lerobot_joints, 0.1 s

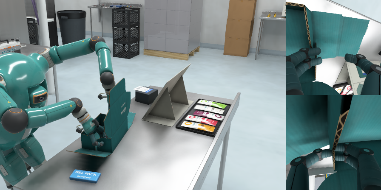R joints 85 61 -72 116 48 -70 -8, 552 -139 45, 54 8 -84, -2 100 8, 0, tips 0 -9 128, 12 5 130, -12 6 129. L joints 123 46 -108 94 95 -76 -21, 530 145 79, 13 29 -95, 1 96 30, 48, tips 0 33 130, 12 -34 132, -12 -31 130. Torso joints 437. Base. Camera 1009 -1302 797, -21 90 -37, 97 23 1
{"right_j1.pos": 85.0, "right_j2.pos": 60.7, "right_j3.pos": -72.3, "right_j4.pos": 115.7, "right_j5.pos": 48.4, "right_j6.pos": -70.4, "right_j7.pos": -8.3, "right_grip.pos": 0, "right_thumb_x.pos": 0.0, "right_thumb_y.pos": -9.5, "right_thumb_z.pos": 128.3, "right_index_x.pos": 11.5, "right_index_y.pos": 5.4, "right_index_z.pos": 129.9, "right_middle_x.pos": -11.5, "right_middle_y.pos": 5.7, "right_middle_z.pos": 129.0, "left_j1.pos": 122.7, "left_j2.pos": 45.5, "left_j3.pos": -108.3, "left_j4.pos": 94.1, "left_j5.pos": 95.3, "left_j6.pos": -76.4, "left_j7.pos": -21.0, "left_grip.pos": 38, "left_thumb_x.pos": 0.0, "left_thumb_y.pos": 32.9, "left_thumb_z.pos": 129.6, "left_index_x.pos": 11.5, "left_index_y.pos": -33.9, "left_index_z.pos": 131.6, "left_middle_x.pos": -11.5, "left_middle_y.pos": -31.5, "left_middle_z.pos": 129.9, "t1.pos": 437.4, "forward.pos": 0.0, "left.pos": 0.0, "turn_left.pos": 0.0}

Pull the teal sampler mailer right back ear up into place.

{"right_j1.pos": 84.4, "right_j2.pos": 60.6, "right_j3.pos": -72.6, "right_j4.pos": 115.2, "right_j5.pos": 48.3, "right_j6.pos": -69.7, "right_j7.pos": -8.4, "right_grip.pos": 0, "right_thumb_x.pos": 0.0, "right_thumb_y.pos": 5.9, "right_thumb_z.pos": 117.4, "right_index_x.pos": 11.5, "right_index_y.pos": -7.5, "right_index_z.pos": 121.8, "right_middle_x.pos": -11.5, "right_middle_y.pos": -7.1, "right_middle_z.pos": 121.7, "left_j1.pos": 122.2, "left_j2.pos": 44.2, "left_j3.pos": -108.4, "left_j4.pos": 92.8, "left_j5.pos": 94.9, "left_j6.pos": -76.4, "left_j7.pos": -21.0, "left_grip.pos": 40, "left_thumb_x.pos": 0.0, "left_thumb_y.pos": 33.2, "left_thumb_z.pos": 129.2, "left_index_x.pos": 11.5, "left_index_y.pos": -37.1, "left_index_z.pos": 133.1, "left_middle_x.pos": -11.5, "left_middle_y.pos": -32.2, "left_middle_z.pos": 130.4, "t1.pos": 436.4, "forward.pos": -0.1, "left.pos": 0.0, "turn_left.pos": 0.0}
